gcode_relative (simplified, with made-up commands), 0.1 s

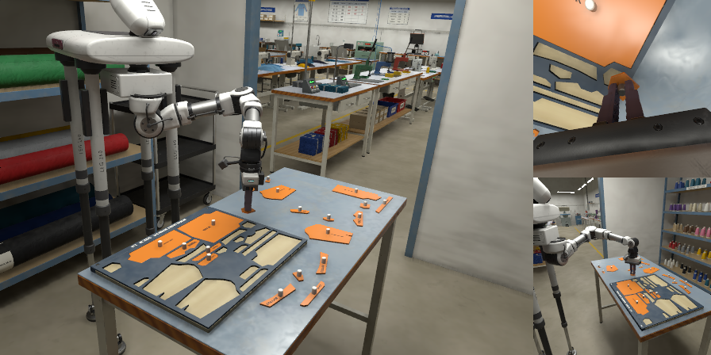R 723 103 77, 0 -1 -100, -83 55 0, 11. Base. Camera 1651 -632 622, -71 61 -35, 64 77 6

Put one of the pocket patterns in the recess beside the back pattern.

G91 G1 X3.5 Y-0.5 Z-5.4 A-0.1 B0.0 C4.3 S0.0
